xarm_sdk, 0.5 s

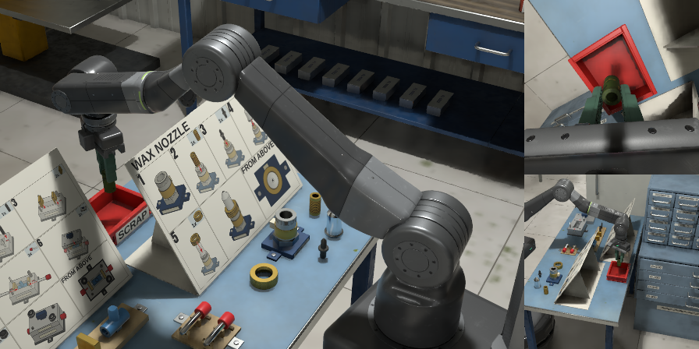R 764 86 131, 0 0 -100, -96 27 0, 24. Base. Camera -357 892 1083, 53 -62 -58, -76 -65 -1
arm.set_servo_cartesian([764.2, 86.3, 130.9, -179.9, 0.1, -105.8])
arm.set_gripper_position(185)
base.move(0.0, 0.0, 0.0)

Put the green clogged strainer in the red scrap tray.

arm.set_servo_cartesian([764.2, 87.0, 108.8, -179.9, 0.1, -105.8])
arm.set_gripper_position(0)
base.move(0.0, -0.1, 0.0)
